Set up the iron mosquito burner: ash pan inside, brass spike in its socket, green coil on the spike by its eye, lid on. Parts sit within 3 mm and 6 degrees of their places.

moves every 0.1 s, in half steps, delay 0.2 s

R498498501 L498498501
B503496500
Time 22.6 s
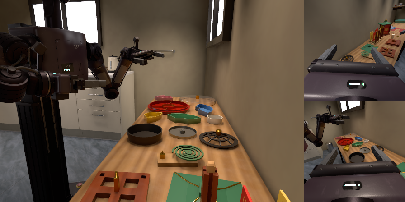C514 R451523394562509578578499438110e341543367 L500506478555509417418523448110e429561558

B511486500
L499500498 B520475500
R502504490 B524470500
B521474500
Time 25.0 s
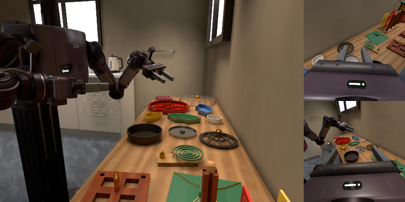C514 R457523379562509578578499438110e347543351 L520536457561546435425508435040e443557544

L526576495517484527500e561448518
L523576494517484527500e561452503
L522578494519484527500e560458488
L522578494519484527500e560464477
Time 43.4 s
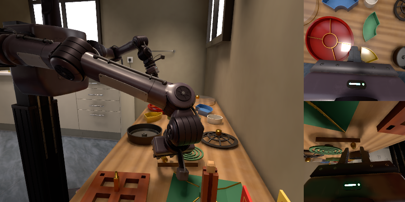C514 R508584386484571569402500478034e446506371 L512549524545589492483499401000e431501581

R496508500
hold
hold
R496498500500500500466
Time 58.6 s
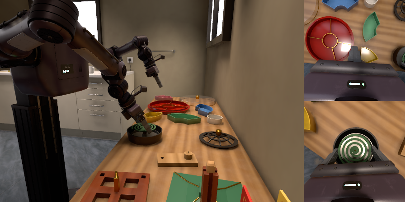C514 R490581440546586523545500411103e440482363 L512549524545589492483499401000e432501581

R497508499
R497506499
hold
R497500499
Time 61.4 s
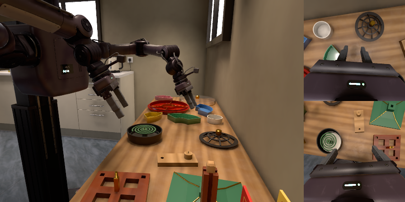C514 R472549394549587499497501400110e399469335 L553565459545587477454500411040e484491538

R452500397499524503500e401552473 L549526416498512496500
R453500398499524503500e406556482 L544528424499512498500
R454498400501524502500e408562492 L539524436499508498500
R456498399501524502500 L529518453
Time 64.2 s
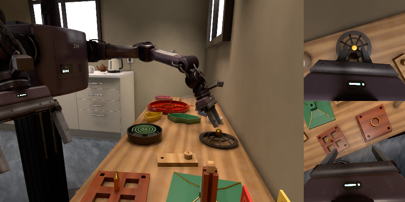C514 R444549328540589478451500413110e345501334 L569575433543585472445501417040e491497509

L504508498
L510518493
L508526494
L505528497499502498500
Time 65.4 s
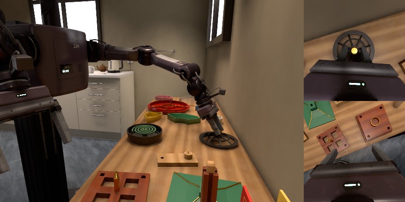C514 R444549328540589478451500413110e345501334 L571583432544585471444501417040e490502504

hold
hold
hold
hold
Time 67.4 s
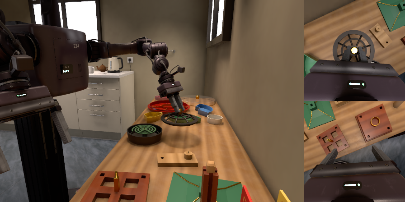C514 R444549328540589478451500413110e345501334 L519561436537585463428501430023e485490534

R499498503 L398504512498508501500
L410516511498508501500
L427528509500508500500
L454534506
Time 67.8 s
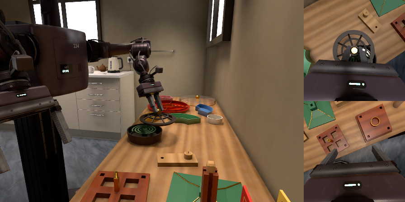C514 R444549328540589478451500413110e345500334 L501562438535585460425500434023e484491538

L479530503
L495518503
hold
L499498503
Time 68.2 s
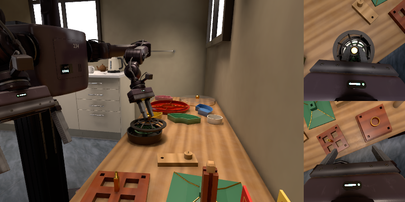C514 R444549328540589478451500413110e345500334 L495569438534585460423500436023e484494538

hold
hold
hold
hold
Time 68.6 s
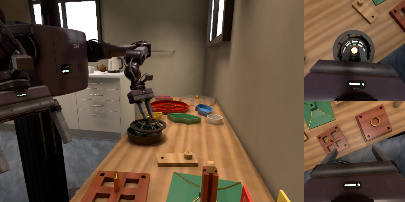C514 R444549328540589478451500413110e345500334 L495569438534585460423500436023e484494538

L486502504
L476506505
L478512504
L484518503
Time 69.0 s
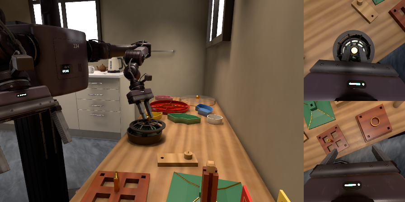C514 R444549328540589478451500413110e345500334 L492570438534585460423500436023e484494538

L493518503
L497514503
L499508503
hold
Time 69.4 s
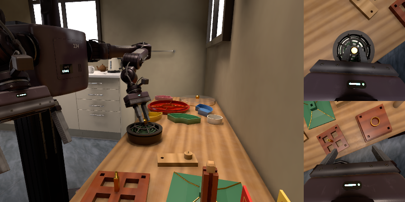C514 R444549328540589478451500413110e345500334 L491574438534585460423500436023e485497537

hold
L499498503500500500511
hold
hold
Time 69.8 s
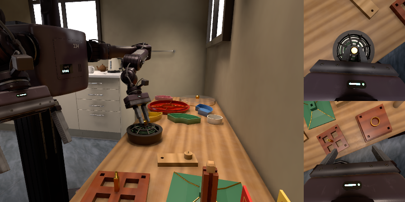C514 R444549328540589478451500413110e345500334 L491574438534585460423501436023e485497537

hold
hold
hold
hold
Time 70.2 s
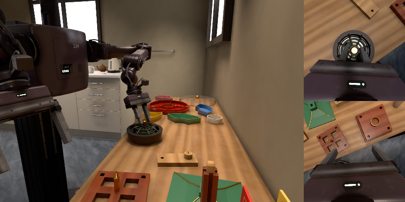C514 R444549328540589478451500413110e345500334 L491574439534585460423501436034e485497537

hold
hold
L499484503e499486498
L499464503e500478500
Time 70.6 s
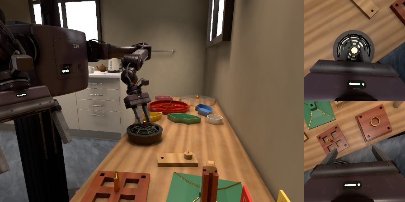C514 R444549328540589478451500413110e345500334 L491574439534585460423501436034e485497537

L498442501e499468498
L498426501e496462502
L499424503e496462500
L499432503e495468504
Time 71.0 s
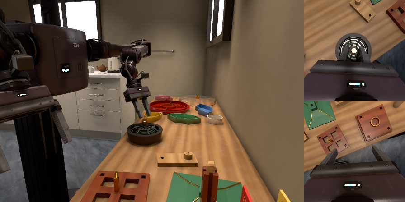C514 R444549328540589478451500413110e345500334 L491563438534585460423500436034e484490537

L499448503e496476502
L499466503e497482503
L501482502
hold
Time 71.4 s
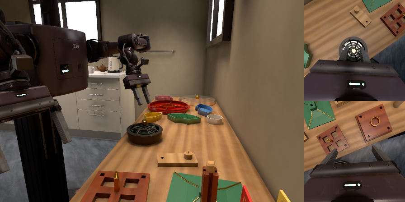C514 R444549328540589478451500413110e345500334 L491551439534585460423500436034e483484538

L498498501
hold
hold
hold
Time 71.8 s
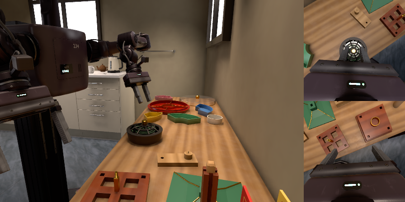C514 R444549328540589478451500413110e345500334 L491550438534585460423501436034e483484537

hold
hold
hold
hold
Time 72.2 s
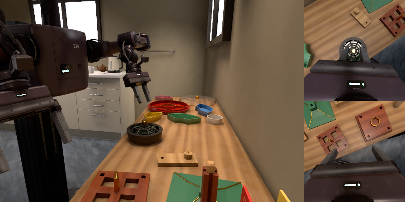C514 R444549328540589478451500413110e345500334 L491550438534585460423501436034e483484537

hold
hold
hold
hold
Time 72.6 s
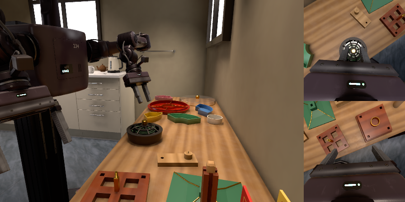C514 R444549328540589478451500413110e345500334 L491550438534585460423501436034e483484537

hold
hold
hold
hold
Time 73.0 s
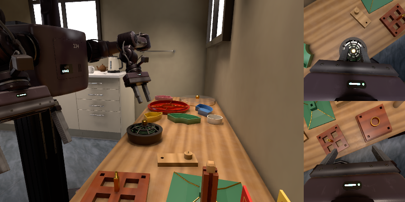C514 R444549328540589478451500413110e345500334 L491550438534585460423501436034e483484537

done
